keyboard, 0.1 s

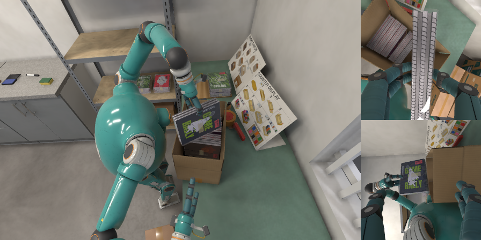R -11 673 219, 28 0 96, 0 100 0, 126, tips 0 -75 146, 12 74 146, -12 74 147. L 18 560 503, 25 96 -13, 40 -22 -89, 31, tips 0 26 144, 12 -22 146, -12 -22 146. Base. Camera 1015, -7 78 63, 100 9 0

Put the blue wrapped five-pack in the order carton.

R> x1 L> d2 f9 w3 e2 x15
